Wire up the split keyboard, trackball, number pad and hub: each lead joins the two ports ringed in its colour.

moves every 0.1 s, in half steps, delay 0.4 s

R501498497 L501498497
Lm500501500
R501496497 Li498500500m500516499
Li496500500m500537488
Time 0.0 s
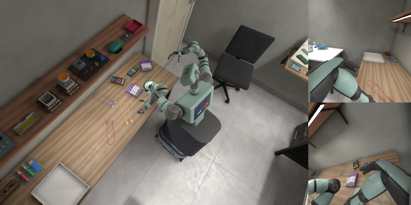C561 R574804518456529415420530551081t513490603i518589604m503590605e657840565 L507804403423564504508504600081t513510603i518411604m503411605e524834464

Li496500500m501548468
Li497500500m502537463
Lm502517472
hold
Lm500502494
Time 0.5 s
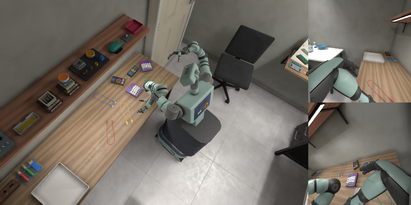C561 R574804518456528415420530551081t513490603i518589604m503590605e657840565 L507804403423564504508504600074t513510603i515411604m503437600e524834464

Lm500500495
B500504497
B500515491
B500530483
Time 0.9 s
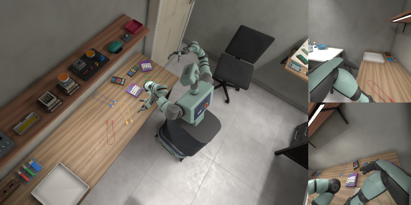C561 R574804518456528415420530551081t513490603i518589604m503590605e657840565 L507804403423564504508504600061t513510603i513411604m505463566e524834464

B500543475
B500553469
B501558467
B501557467
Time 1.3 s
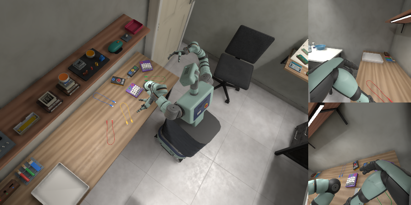C561 R574804517454528415420530553081t513490603i518589604m503590605e657840563 L504803403423564505510504599061t513511603i513411604m505463562e523834463

B501553469
B500545473
B500533480
B500518489
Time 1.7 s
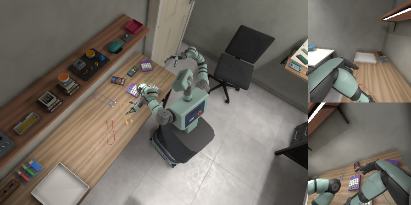C561 R565804504447529420426530560081t513490603i518589604m503590605e653840545 L485804397424564513520503598061t513511603i513411604m505463562e511834457

hold
hold
hold
hold
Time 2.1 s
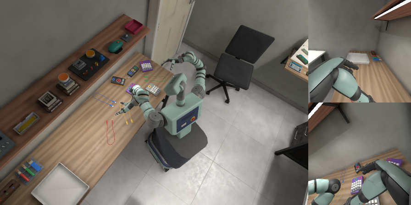C561 R558804497441529424431530565081t513490603i518589604m503590605e649840529 L470804396426565518527503596061t513511603i513411604m505463562e501834454

hold
hold
hold
hold
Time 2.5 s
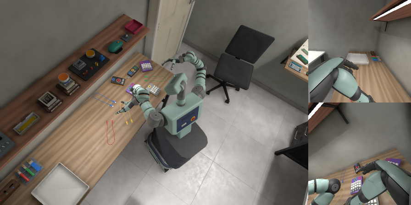C561 R559804498441528424431530565081t513490603i518589604m503590605e649840528 L471804397425564518527504596061t513511603i513411604m505463562e500834454

L488504515500508500500t500495501i500504501
L470510531498516501500t500491500i499509499
L459514544498524501500t500489496i500512495
L453516553497532499500t500487489i500514487
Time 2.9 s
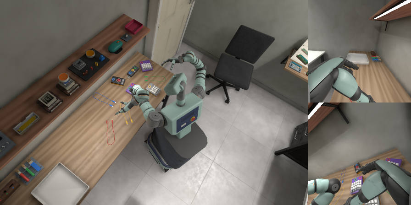C561 R559804497441528424431530565081t513490603i518589604m503590605e649840528 L471804397426564518527504596061t513511603i513411604m505463562e500834453

L456514551496538500500t500488487i500511488
L462512545497538502500t500489490i500510492e523512507
L468510539497538502500t501489495i501510497e515504505
L469508534497538502500t501490498i501510499e513494506
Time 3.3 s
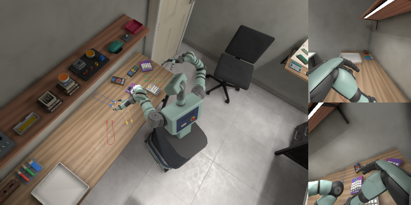C561 R559804498441528424431530565081t513490603i518589604m503590605e649840528 L464807405429565528540505591045t513500602i513423602m505463562e505838456

L474506530498538501500t501495499i501505500e511486507
L478506528498538501500i500503500
L478506525497538502500
L479506523497536502500i500501500
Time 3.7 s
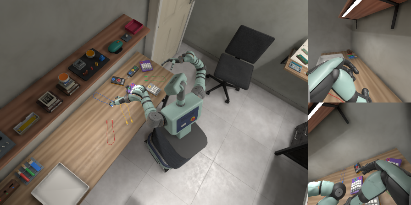C561 R559804498441528424431530565081t513490603i518589604m503590605e649840528 L456810416439566544564508576024t514486591i513437592m505463562e510840457

L481504519497536502500t500497500
L483504518496538500500i501504499
L484504520496538500500t500499500i500501500
L486504518498536501500t500498499i500503499
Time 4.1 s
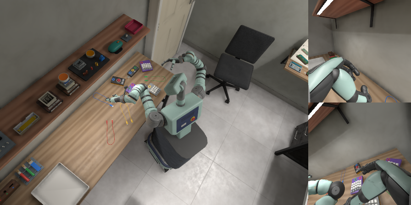C561 R559804498441528424431530565081t513490603i518589604m503590605e649840528 L451812423454567558583510555018t514483590i514441592m505463562e512835459

L486506516498536501500t500499500i500498500
L488506515496536500500
L488504515496536500500
L488504515496536500500
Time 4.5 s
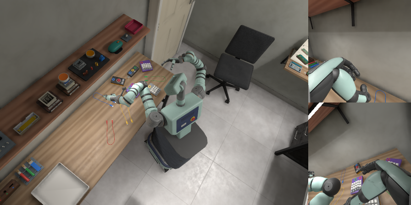C561 R559804498441528424431530565081t513490603i518589604m503590605e649840528 L448814428471568567595512528015t514480590i514443591m505463562e511826459

L490504514496536500500
L491506513497536499500
L491506513498536501500e488454481
L491506513497536502500e488452477
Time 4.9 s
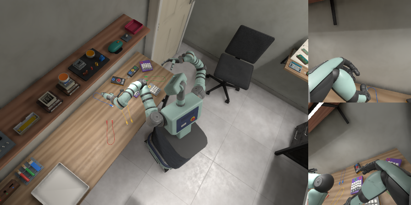C561 R559804498441528424431530565081t513490603i518589604m503590605e649840528 L445816433491570571599513500014t514479590i514442591m505463562e509815457

L493506511496536500500e488454477
L495508510496534500500e486460474
L493508511497536502500e483464473
L493508511497536502500e480464468
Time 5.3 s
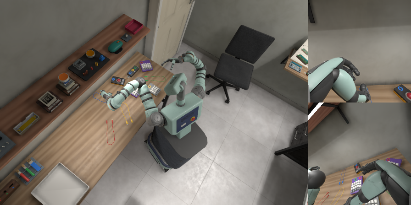C561 R559804498441528424431530565081t513490603i518589604m503590605e649840528 L444818436510572569595513472014t514479590i515442591m505463562e506804453

L495510510496536500500e480474472
L496510509496536500500e476478470
L496510509496536500500e478478469
L497512511496536500500e479486473
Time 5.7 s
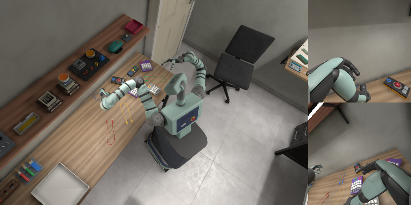C561 R559804498441528424431530565081t513490603i518589604m503590605e649840528 L443820439528574561583512446014t514479590i515442591m505463562e503793446

L497514511497536502500e472496475
L497514511497536502500e475500478
L499516510496534500500e471502476
L499518510496534500500e473506479
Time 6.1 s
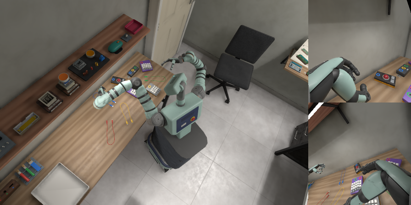C561 R559804497441528424431530565081t513490603i518589604m503590605e649840528 L442823441544576548565510425014t514479590i514442591m505463562e498786439

L499518510498536501500e469514481
L501520509498536501500e470520486
L501524509497536502500
L501528509496536500500
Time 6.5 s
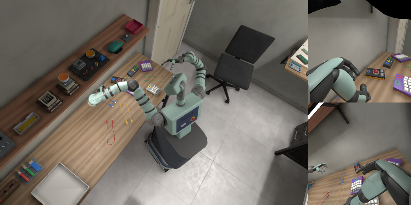C561 R559804497441528424431530565081t513490603i518589604m503590605e649840528 L442827444555577532542508410014t514479590i515442591m505463562e493785433

L501530509496536500500
L503534508497536502500
L504538510497536502500
L503544508497536502500
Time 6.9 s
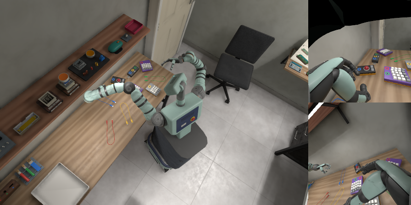C561 R559804497441528424431530565081t513490603i518589604m503590605e649840528 L442833446561578513514506401014t514479590i515442591m505463562e487788429

L503552508498536501500
L502560511497534499500
L501572509496528500500
L503578508498522501500
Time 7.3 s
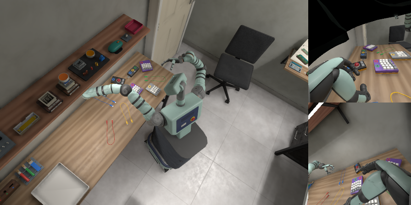C561 R559804497441529424431530565081t513490603i518589604m503590605e649840528 L442842447561579493486502401014t514479590i515441591m505463562e481794428

L503564505
L501540502
L502518499501500502500
hold
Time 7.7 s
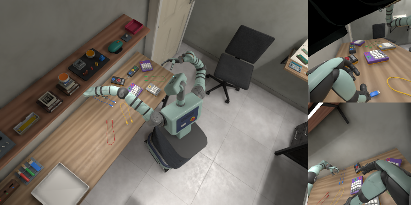C561 R559804497441529424431530566081t513490603i518589604m503590605e649840528 L442857449558578477463500407014t514479590i514441591m505463562e476807428

hold
hold
hold
hold
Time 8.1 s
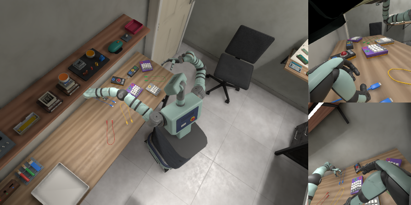C561 R559804497441529424431530565081t513490603i518589604m503590605e649840528 L441865450557579475460500409014t514479590i515441591m505463562e474815429

L505494497
hold
L505494497
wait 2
L511508495t500499500i500501500
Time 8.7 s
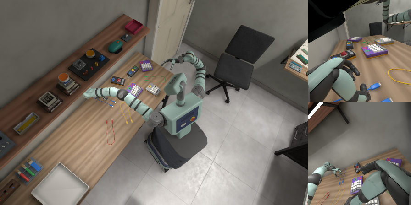C561 R559804497441528424431530565081t513490603i518589604m503590605e649840528 L442865450556579475460500408014t514479590i515441591m505463562e475815430

L522522493
L530532491498502501500t500496499i500503499m500500499
L531536490t500499500i499500500m500501500
L531538493500502500500t500497499i500503499m500500499
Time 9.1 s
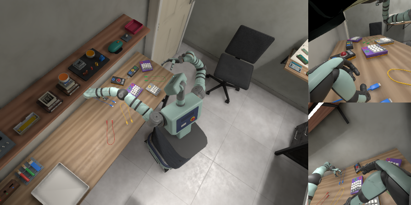C561 R559804497441528424431530565081t513490603i518589604m503590605e649840528 L442865449557579476460500408014t514479590i514442591m505463562e475814430

L527538495t500500501i500501501m500500501
L518530496500502500500t500499500i500502500m499500500
L510520496t500502501i500499501m500500501
L506508499t500501500
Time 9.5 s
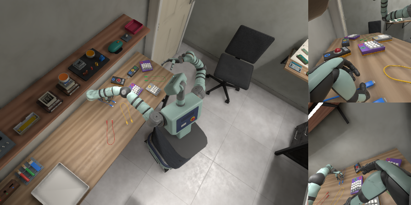C561 R559804498441528424431530565081t513490603i518589604m503590605e649840528 L448873448556579475459500409011t514477590i514443591m505463562e479817436

L503502498t500499500i500502500
Lt500496500i500505500
hold
L502496499499500498500t500496500i500505500
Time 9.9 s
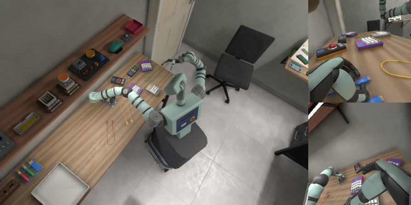C561 R559804497441528424431530565081t513490603i518589604m503590605e649840528 L451879447556579474458500409010t514477590i515444591m505463562e482821440

Li500505500
Li500505500
Lt500503500i500501500
Lt501499498i501502498m500500499
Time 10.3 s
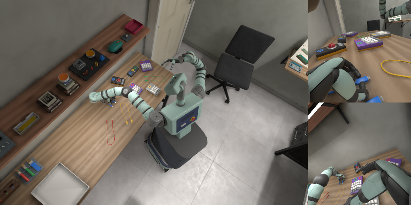C561 R559804497441528424431530565081t513490603i518589604m503590605e649840528 L451880447556579474458500409005t514474590i515448592m505463562e482822440

L501496497499500498500t501496497i501505496m500500497
L501490497t501493496i501506496
L502484499t501494498m500500497
L502476499t500493498i501507498m500500497
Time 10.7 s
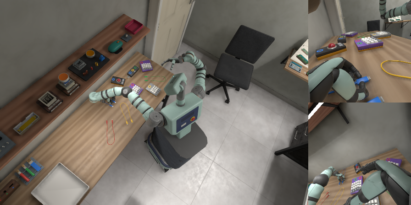C561 R559804497441528424431530565081t513490603i518589604m503590605e649840528 L451880447557578474458500409004t514474591i515451592m505463562e482822440

L502468499
L502460499i501507497m500500497
L502458499t501492497i502508496
L503472498
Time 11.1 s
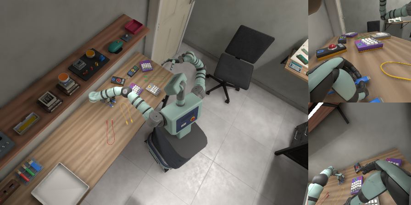C561 R559804497441528424431530565081t513490603i518589604m503590605e649840528 L451878447557578473458500409003t515473590i515451591m505463559e482821440

Lm500500498
hold
hold
Lm500499498
